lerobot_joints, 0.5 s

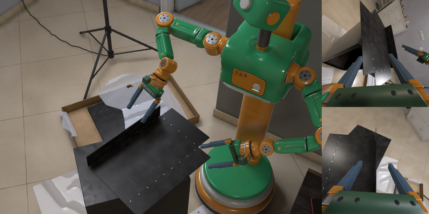R joints 64 97 -78 137 39 -62 -106, 378 -343 790, 64 -24 -73, -32 -95 3, 80. L joints 60 49 -99 111 25 -6 -75, 375 -24 731, 36 -82 -43, -16 -51 84, 80. Torso joints 637. Camera 1278 340 2093, -56 -36 -75, -53 85 0
{"right_j1.pos": 64.4, "right_j2.pos": 96.9, "right_j3.pos": -78.5, "right_j4.pos": 137.2, "right_j5.pos": 38.9, "right_j6.pos": -62.4, "right_j7.pos": -105.7, "right_grip.pos": 99, "left_j1.pos": 60.5, "left_j2.pos": 48.6, "left_j3.pos": -99.3, "left_j4.pos": 110.9, "left_j5.pos": 24.5, "left_j6.pos": -5.8, "left_j7.pos": -75.2, "left_grip.pos": 100, "t1.pos": 637.4}

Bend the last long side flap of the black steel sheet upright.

{"right_j1.pos": 64.4, "right_j2.pos": 97.1, "right_j3.pos": -78.5, "right_j4.pos": 137.3, "right_j5.pos": 38.9, "right_j6.pos": -62.3, "right_j7.pos": -105.7, "right_grip.pos": 99, "left_j1.pos": 69.6, "left_j2.pos": 41.8, "left_j3.pos": -108.7, "left_j4.pos": 103.0, "left_j5.pos": 30.6, "left_j6.pos": -1.3, "left_j7.pos": -72.9, "left_grip.pos": 100, "t1.pos": 637.5}
